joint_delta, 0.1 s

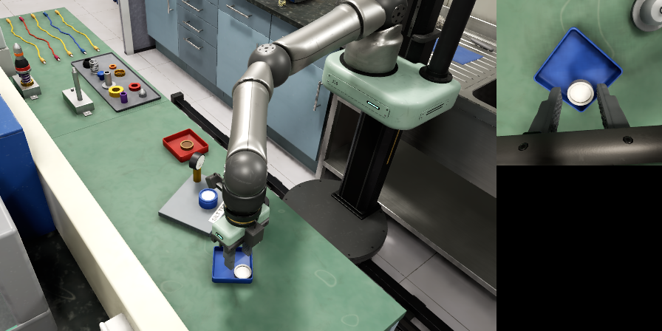R joints 7 102 96 57 -104 89 -48, 676 241 51, 0 0 -100, -99 -14 0, 40. Torso joints 506. Camera 1043 663 768, -50 -57 -65, -79 61 7

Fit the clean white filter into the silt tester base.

R501502497501499496499500
